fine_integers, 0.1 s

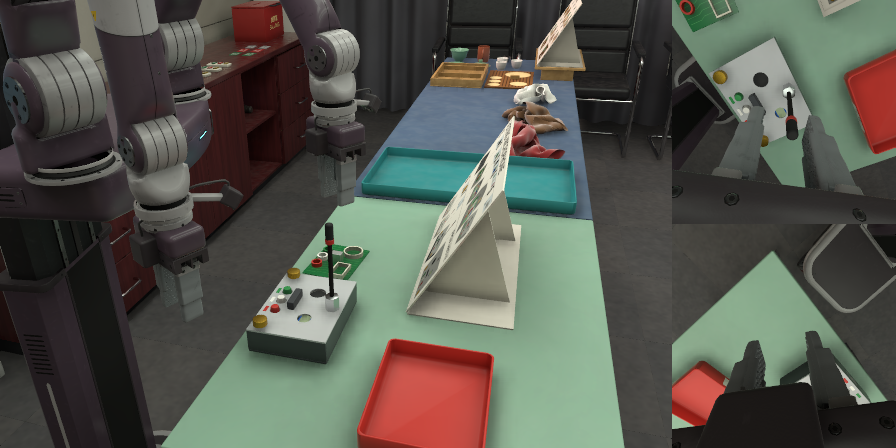R 238 -290 1007, 0 1 -100, -79 61 1, 39. L 409 -24 1057, 0 0 -100, 70 -71 0, 36. Base. Camera 558 -917 1451, -15 88 -45, 99 15 -3
23797,-29015,100711,-13895,28131,183,3947,40856,-2407,105651,-29082,-11878,-76,3647,0,0,0

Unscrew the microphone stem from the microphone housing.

23164,-30037,100414,-11288,29352,50,3947,40305,-4337,105568,-30961,-5301,-64,3647,11,-9,3
